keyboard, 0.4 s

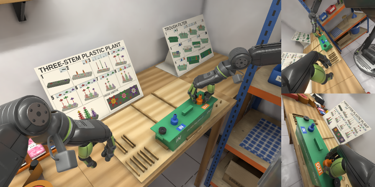R 249 504 631, 1 100 0, -98 0 18, 19, tips 14 31 124, 22 64 125, 4 65 125, -12 62 121, -27 63 110. L -101 412 285, 1 100 0, -73 0 -68, 20, tips 15 -30 124, 24 -64 126, 6 -65 126, -10 -40 66, -21 -39 60. Base. Camera 614, 0 60 80, 100 0 0

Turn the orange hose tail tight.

R> a1 f1 s1 e29 x15 L> a1 s1 x1
